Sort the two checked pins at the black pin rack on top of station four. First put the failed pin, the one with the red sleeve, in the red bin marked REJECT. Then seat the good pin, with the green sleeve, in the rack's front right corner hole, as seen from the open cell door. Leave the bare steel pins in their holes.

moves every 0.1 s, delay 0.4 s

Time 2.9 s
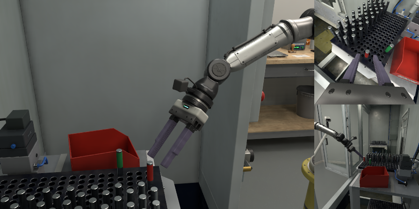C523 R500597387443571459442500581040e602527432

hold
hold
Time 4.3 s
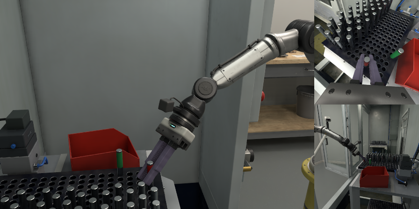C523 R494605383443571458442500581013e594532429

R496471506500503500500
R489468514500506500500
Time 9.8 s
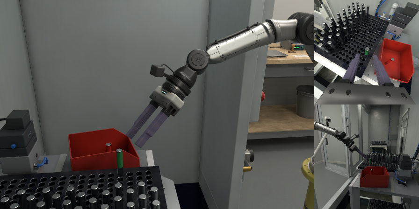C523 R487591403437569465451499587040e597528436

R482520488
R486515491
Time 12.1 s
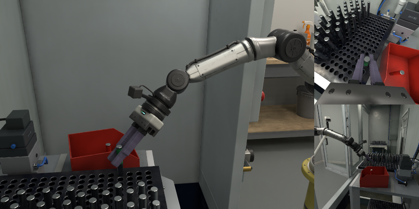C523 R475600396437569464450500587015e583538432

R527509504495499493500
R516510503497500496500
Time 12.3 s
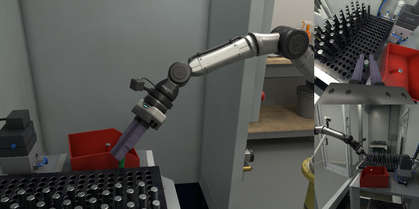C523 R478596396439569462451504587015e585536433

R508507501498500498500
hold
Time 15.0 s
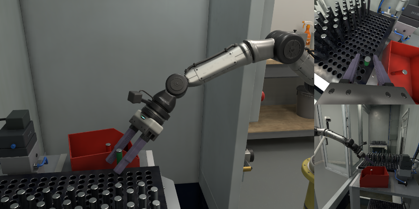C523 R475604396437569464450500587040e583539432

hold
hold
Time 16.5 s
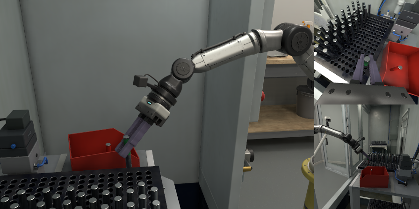C523 R481595397441570461451507587013e587535434

R502502500500500499500
hold
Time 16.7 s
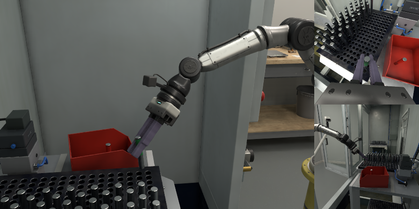C523 R488597398444571458452513587013e592532435

hold
R500504500
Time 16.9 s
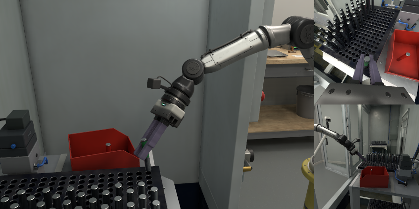C523 R491599398445572457452516586013e593531436

R499508500
R498507501499499500500
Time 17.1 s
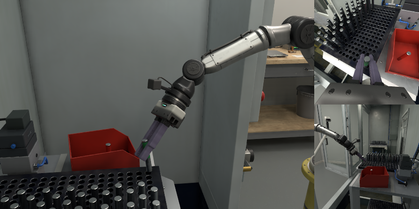C523 R491599398446572457452516586013e593531436

R497503502
R497503503500500500500
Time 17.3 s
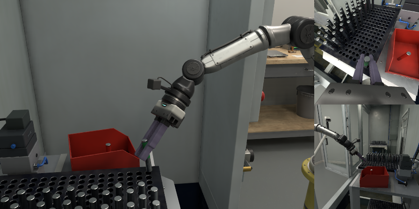C523 R491599398446572457452516586013e593531436

R498504502502500501500
R500502500504500505500
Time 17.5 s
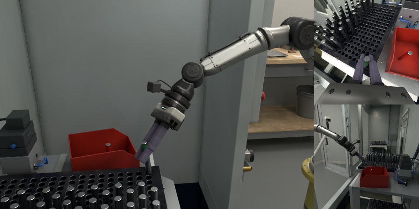C523 R491601398446572456452516586013e593531436

R502502498506500508500
R503504497507500509500
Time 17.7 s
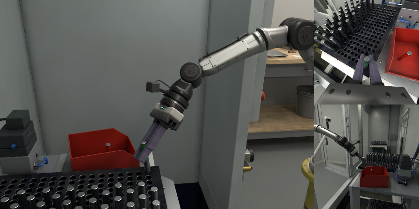C523 R490602399446572456451517586013e592532437

R503503497506500508500
R502503498504500505500
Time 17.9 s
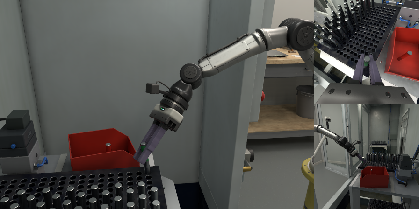C523 R490602399446572457451515586013e592532437

R502503499
R501502499
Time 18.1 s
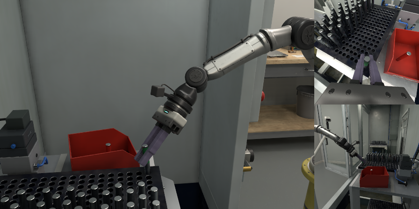C523 R491603398441570460451507587013e594531436

hold
hold
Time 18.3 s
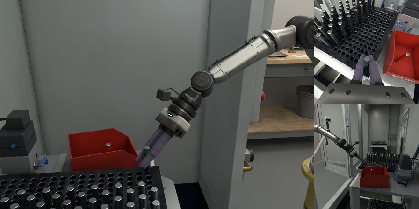C523 R492604398437569463450501587013e596530434

R500502499500500500527
hold
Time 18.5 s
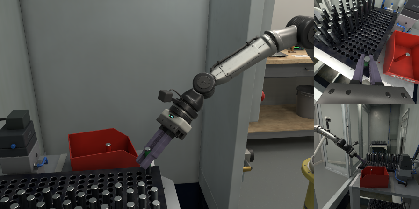C523 R492604398436568464450500587013e596530434

R500502500
hold
hold
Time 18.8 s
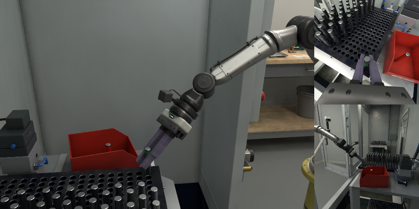C523 R492604398436568464450500587013e596530434

R500499500
R504496502
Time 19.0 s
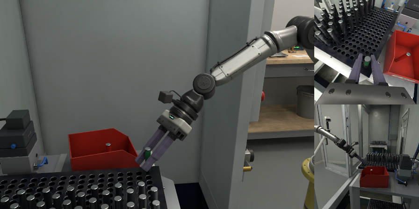C523 R492605397437568464450500587032e596531434

R509490505
R516482510500500500540
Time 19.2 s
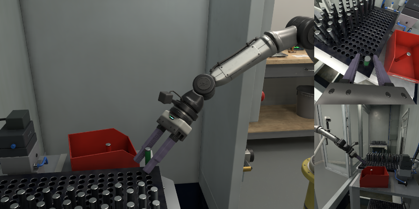C523 R492605397437568464450500587040e596531434

R524474514
R528470516
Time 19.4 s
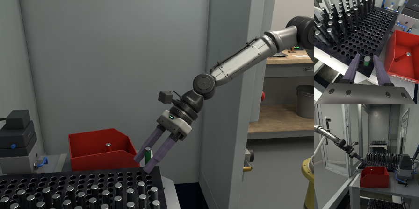C523 R492605397437568464450500587040e596531434

R527470517
R523475514500500499500
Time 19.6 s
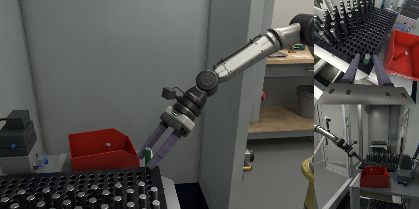C523 R495602399436568464450500587042e598529435

R517482510
R510489506
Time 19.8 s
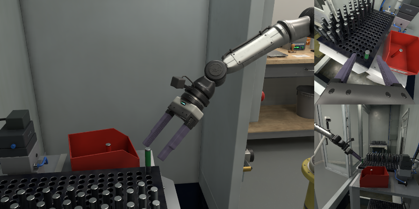C523 R501595402436568464450500587070e605525437

hold
hold
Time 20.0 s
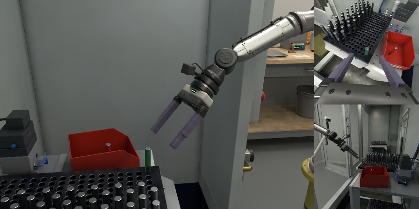C523 R506589406436568464450500587080e612522439

hold
R500500500
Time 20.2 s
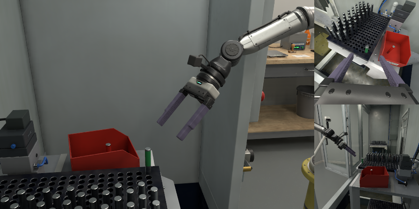C523 R510585407437568464450500587080e617520440

hold
hold
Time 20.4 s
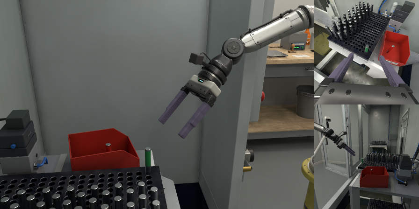C523 R510585408437569464450500587080e618519441

hold
hold
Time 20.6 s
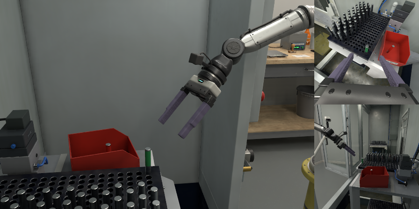C523 R510585408437569464450500587080e618519441

hold
hold
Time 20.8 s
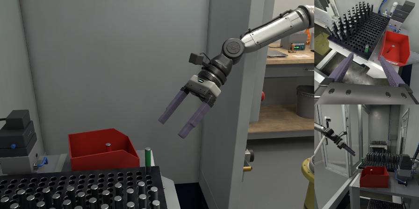C523 R510585408437569464450500587080e618519441

hold
hold
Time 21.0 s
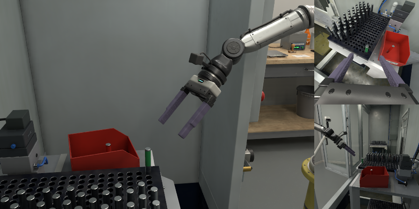C523 R510585408437569464450500587080e618519441

done
